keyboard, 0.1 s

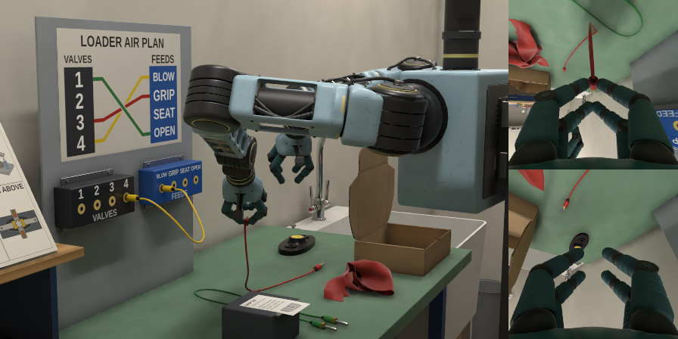R 84 278 1820, -8 82 57, -99 0 -15, 23, tips 18 -19 131, 19 19 131, -19 19 131, -19 -19 131. L -16 336 1633, 8 71 70, -99 0 12, 7, tips 19 12 130, 19 -12 131, -19 -6 130, -19 4 130. Base. Camera 1444, 0 15 99, 100 0 0

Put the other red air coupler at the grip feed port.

R> d1 f3 w1 L> x7
